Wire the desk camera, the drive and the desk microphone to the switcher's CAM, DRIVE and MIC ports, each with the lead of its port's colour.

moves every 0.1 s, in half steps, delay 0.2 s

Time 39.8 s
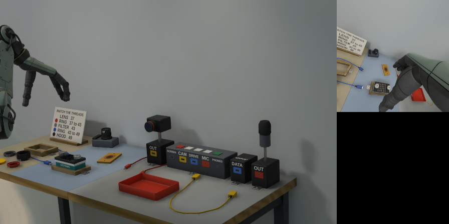C514 R385604733500600500588500548115t519487648i527625649m505626650r484626645e365602650

hold
Rm500498500
Ri497500500m500477498r500488501
Ri495500500m501448482r500451492
Ri493500499m502435455r502430465
Rm502452449r503439437
Rm502479463r504471444
Rm501495485
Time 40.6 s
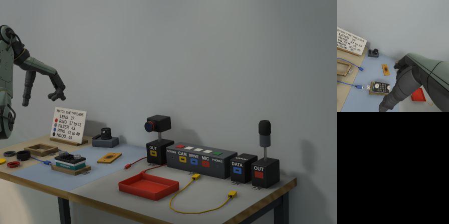C514 R385603733500600500588500548084t519487647i521622650m507558610r485555612e365602650

Rm501498492r500500491
Rm500499494
B505500500
B516500500
B530500500
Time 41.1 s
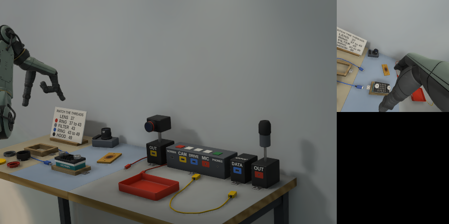C514 R385603733500600500588500548080t520487647i520621650m508552590r487549580e366602650

B540500500
B542500500
B536500500
B524500500
hold
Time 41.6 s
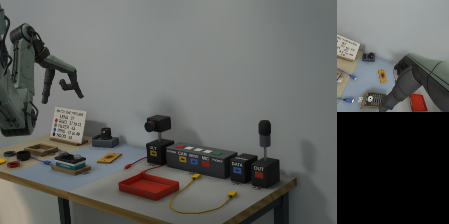C514 R402604742500600500588500548080t520487647i520621650m508552589r487548580e379603657

hold
hold
hold
hold
R518508495502502501500t500502500i500499500
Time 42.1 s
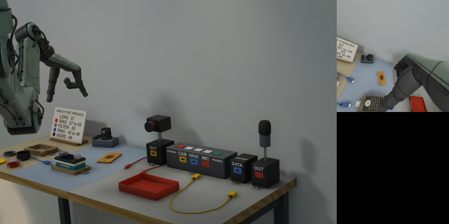C514 R404603743500600500588500548080t520487647i520621650m508552589r487548580e385602660

R533512489504506501500t500505501i500495500
R556520482505508504500t500508501i500493500
R576528478507510504500t500510501i500494499
R590534474507512504500t500511500
R595536473510514503500t500511500i500495499
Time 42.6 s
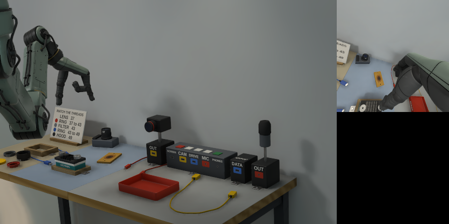C514 R416608740498600504590500543067t520495649i520611651m508552589r487548580e391608657

R593536471510514503500t499511500i499493500
R593536471510514503500t500509498i499491496
R593536471510514503500t500510492i500490490
R595538472510516503500t501511485i501490485
R594538469510516501500t502510482i502491484
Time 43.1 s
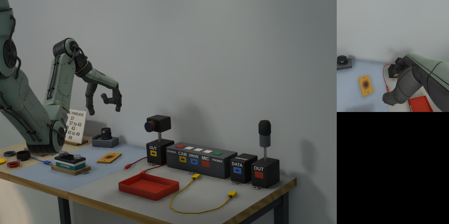C514 R442618733495599513595500530044t520512647i519598646m508552589r487548580e405617647

R589538463510518501500t502506488i503491490
R585538456510522501500t502506494i502491495
R583538451510524501500t501506498i501497499
R578538445511526499500t500504499i500497500
R573540441511530499500t500501500i500498500
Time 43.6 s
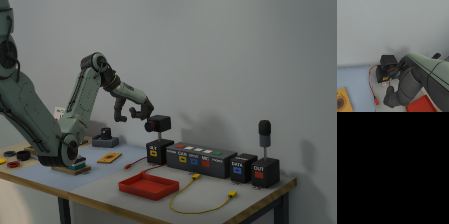C514 R467629722496597524599501512024t523525629i523584630m508552589r487548580e414624636

R569540436511532499500t500501500i500497500
R564540432511532497500t500504500
R560540431511534497500t500504499i500496499m500500499r500500499
R560538431509534497500t500501500i500499500m500501500
R560538431509534497500i500499500
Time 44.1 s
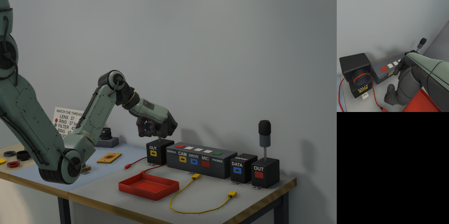C514 R487640705506594534598501481018t522530629i523582630m508552589r487549580e416632623

R560538431509534497500t500501500i500502500m500500501
R557540432508534496500t500501500
R556542436508532494500i500501500
R547550450506524495500
R537556463503516497500
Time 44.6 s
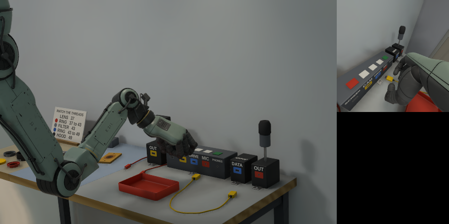C514 R504651686521590539587501452018t522531629i523582630m508552590r487548579e417636612

R526550479
R514536490
R506518495
hold
hold
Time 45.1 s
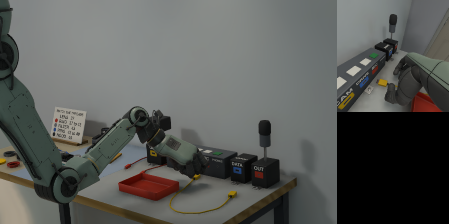C514 R510662681524589538584500446018t522531629i523582630m508552590r487549579e417638608

hold
R506508514
R510518526
R512526529
R511528525
R506526514
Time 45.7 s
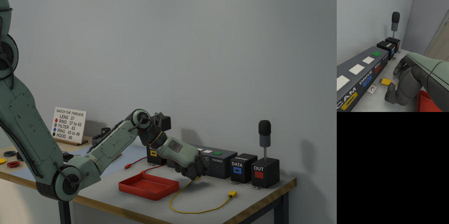C514 R512666685524589538584500446018t522530629i523582630m508552590r487549579e418636611

R501520504
R500510500
hold
R500502500
hold
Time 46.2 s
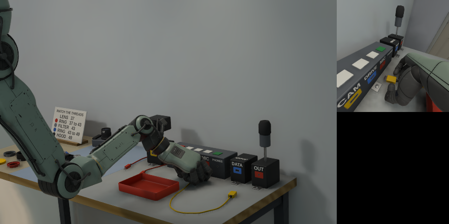C514 R513670687525589538584500446018t522531629i523582630m508552590r487549579e419636612

Rt500502500i500498500
R501504498t500505500i501495500
R499504497
Ri500495500
Ri500495500
Ri500495500
Rt499502500i501495500
Rt499503500i501495500
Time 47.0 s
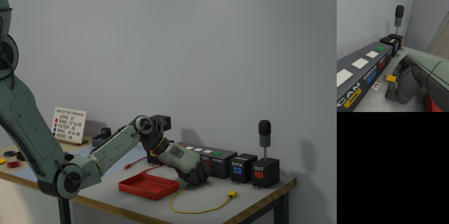C514 R513670687524589538584500446009t523535628i524575630m508552590r487549579e419636612

R500504500t499499500i500499500
Rt499503499i500497498m500500498r500500499
Rt500507497i501494496m500499496r500500496
Rt500510496i501491495
R501504498m500500496r500500496
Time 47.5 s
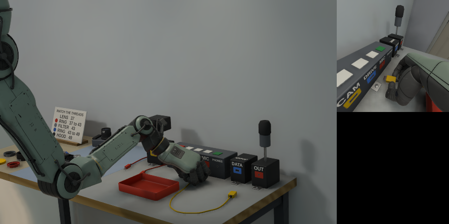C514 R513670687525589538584500446007t523536628i524572630m508552589r487549579e419636612

R501500498t500512496i502488495m500500496r500500497
R501486498t501518492i503483491m500500496r500500497
R500466500500498500500m500500496r500500497
R489442501500492500500t501514494i503485492m500500496r500501497
R475426498500484500500t501510496i502489495m500500496r500501497
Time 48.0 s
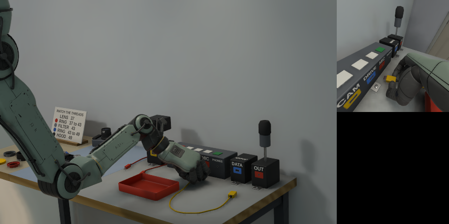C514 R513668686524589538584500446005t523538628i524572631m508552582r487549573e419636612

R463426497500474500500m500500496r500501497
R453430496500466500500t501513495i503487493m500501497r500501497
R449434496500464500500t501515494i503485492
R447436496500462500500t501517492i503483490m500502499r499502499
R445444495499462502500t502519491i503481489
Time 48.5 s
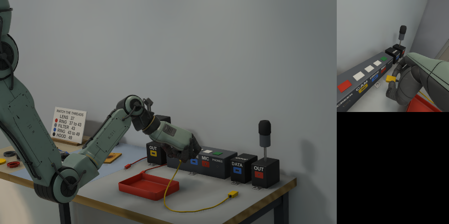C514 R502647686514589543595500469005t523538628i525572631m508552576r487550568e416638608

R441450494499464502500t502521489i504480487
R437460493500464500500
R433470493500462500500t502520490
R427480492501462503500i503479487
R425488491501462503500
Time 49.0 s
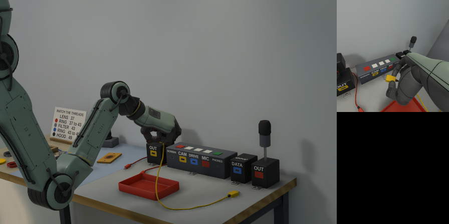C514 R484634684499589545600499504005t523538628i525572631m508554576r486552568e412640603

R421496490499462502500
R417502490499462502500
R419508491499464502500
R423514492499464502500
R428522494501462503500
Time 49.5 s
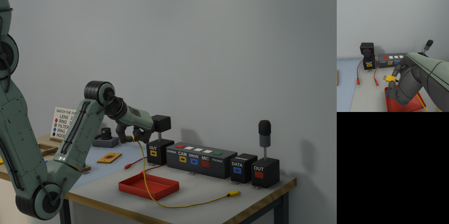C514 R461633681483589542593500538006t523538629i525572631m508554576r486552568e405644594

R434530498501462503500
R441540502499464502500
R448550506499464502500
R459564510499462502500
R468574515502464501500
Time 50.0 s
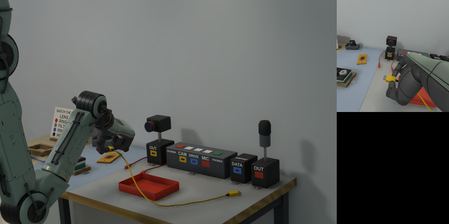C514 R443642681470589533574500567006t523538629i525572631m508554576r486552568e398645586

R472578516502466501500
R474578515499468502500
R484570510499480502500
R494560505502490501500
R498546499
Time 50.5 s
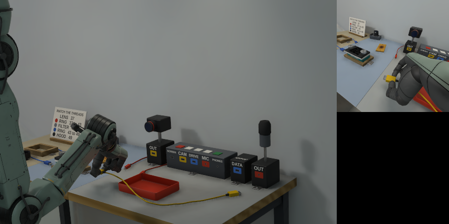C514 R435663684461589522551501586006t523538629i525572631m508554576r486552568e395646582

R499532497
R500516500t503519491i504481488r500500499
Rt501516493i503484491m500501499
Rt501515493i503485492
Rt501517492i503483491
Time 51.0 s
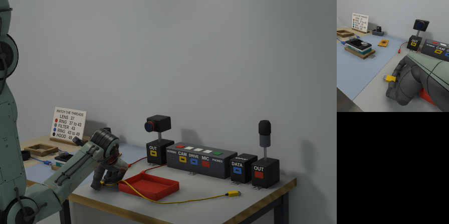C514 R435670684460589523549500587006t523538629i524571631m508554576r486552567e394646580

Rt501519491i502481489
Rt502521490i505480488m500499501
Rt501516492i503484491m500499503r500499502
R500502500t500504499i501497496m500498508r501497507
Rt499495501i499508499m500500509r500499509
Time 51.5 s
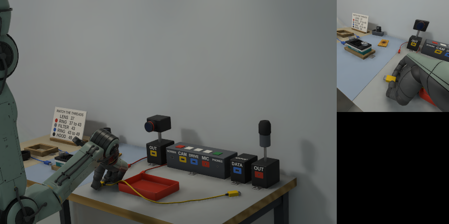C514 R435670684460589523549500587006t523538629i524572631m508554576r486552567e394646580

Rt500492501i499511499m500498510r500498510
Rt499490502i498511500m500498505r500499507
Rt499491501i499505500m500500505r500499506
Rt499494500
Ri500499500m500501502
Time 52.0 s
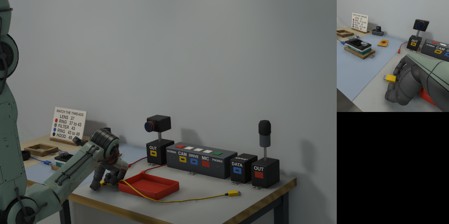C514 R435670684460589523549500587018t523530629i523583630m508551588r486548580e394646580

hold
Rt499499500r501500500
R500500500t499498500
R500486500t499503500i500497500r500500499
R500468500t500504500
R500446500r500500499
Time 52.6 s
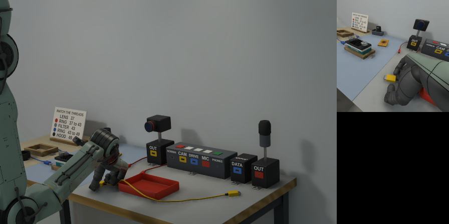C514 R435670684460589522549500587021t522527628i523583630m508552590r487549581e394646580

R495434503498500499500t500501500i500498500r500500499
R474444517494502492500t501508498i502491497m500500497r500500497
R449466534492506485500t500500501i500500501m500500501r500500499
R434480542491506482500t500500501i500502501m500500501
R432488543489506482500t500497501r500500501
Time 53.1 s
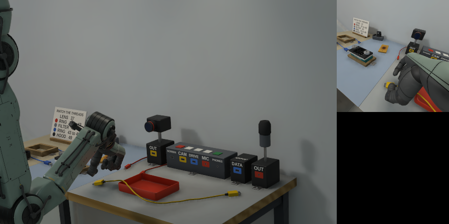C514 R431656687465591521551500586010t522534628i524575629m508552588r487549579e396646585

R435492545489506482500t500499500r500500501
R437492547489506482500
R434494548489506482500
R432494554487506481500
R429496564486508479500
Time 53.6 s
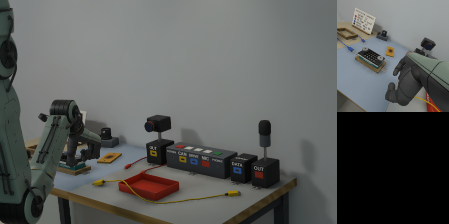C514 R414653699483598512556499583014t522532629i523580631m508552590r487549580e394644595

R426496575484508478500
R430498581482508477500
R438498581484508478500
R446500577485506481500
R457500570488506484500
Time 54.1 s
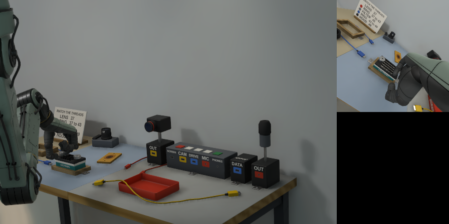C514 R395653718505600497563499578014t522532629i523580631m508552590r487549580e385636621

R462500568490506484500
R466502561490506486500
R470504554491504489500
R475504551492504491500
R476504549492504491500
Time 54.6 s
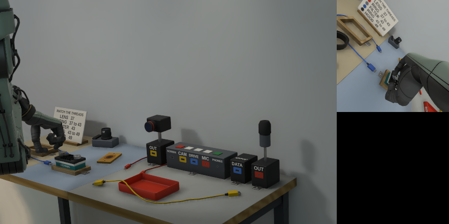C514 R384653736520597484567499574014t522532629i523580631m508552590r487549580e374621642

R478508541494502492500
R479520533495502494500
R480526529497502495500
R482526530497500495500
R487530521
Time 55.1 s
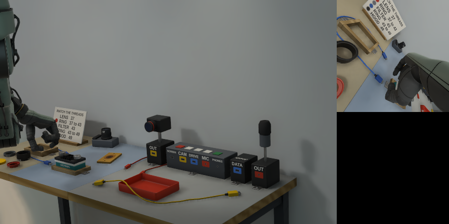C514 R378655747526594476570499572014t522532629i523580631m508552590r487549580e369608653

R489532513
R494522506
hold
R501502498
hold
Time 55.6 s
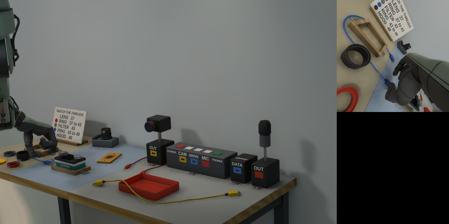C514 R375663752528593475570498572014t522532629i523580631m508552590r487549580e366598660

hold
hold
R506508494500504500500
R512516487500508500500
R512522489500506500500
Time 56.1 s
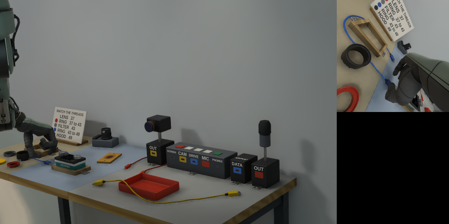C514 R375663752528593475570498572014t522532629i523580631m508552590r487549580e366599659

R508524494500504500500
R503520497
R501516498
hold
hold
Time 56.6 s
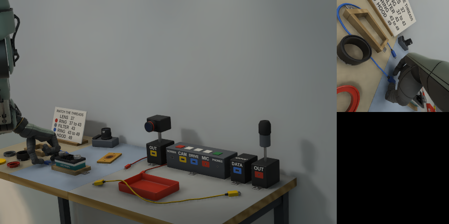C514 R377669749527593474573498568014t522532629i523580631m508552590r487549580e366599660

R500504500t500502500i500498500
Rt500505500i500495500
hold
Ri500495500
Rt500502500i500496501
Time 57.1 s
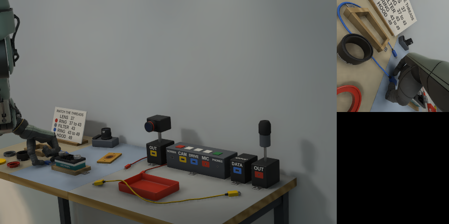C514 R377669750527593474573498568010t522535629i523577630m508552590r487549580e366598660

Ri500496501
Rt500502500i500496501
Rt500503500i501495500
R499506497i501495500
Rt500500499i500498499m500500499
